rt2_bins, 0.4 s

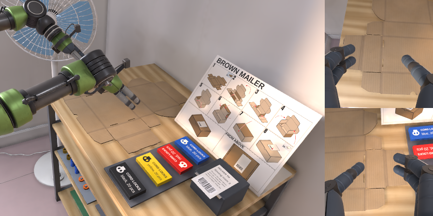R 628 -105 933, 67 -6 -74, -6 -100 2, 50, tips 0 -34 145, 12 33 147, -12 33 147. L 627 189 931, 67 -6 -74, -11 -99 -2, 80, tips 0 49 146, 12 -48 147, -12 -48 147. Base. Camera 146 -711 1433, 61 57 -56, 74 -65 15

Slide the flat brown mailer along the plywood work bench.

0 128 129 100 128 128 128 154 128 128 128 128 128 128 128 128 128 128 129 99 128 128 128 93 128 128 128 128 128 128 128 128 128 128 128 128
